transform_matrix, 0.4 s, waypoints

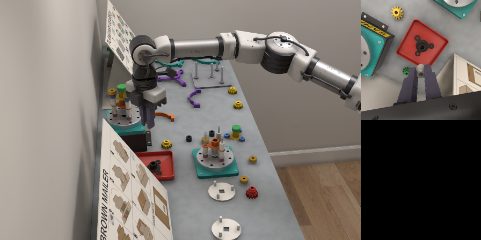R 869 -230 972, 1 0 -100, -66 75 -1, 13. Base. Camera 900 930 1740, -9 -83 -55, -99 12 -3
matrix: -0.747 -0.665 0.005 0.869 -0.665 0.747 -0.004 -0.230 -0.001 -0.006 -1.000 0.972; gripper: 0.013
base: 0.000 0.000 0.000

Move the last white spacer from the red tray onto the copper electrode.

matrix: -0.384 -0.923 0.001 0.830 -0.923 0.384 0.000 -0.229 0.000 -0.001 -1.000 0.971; gripper: 0.000
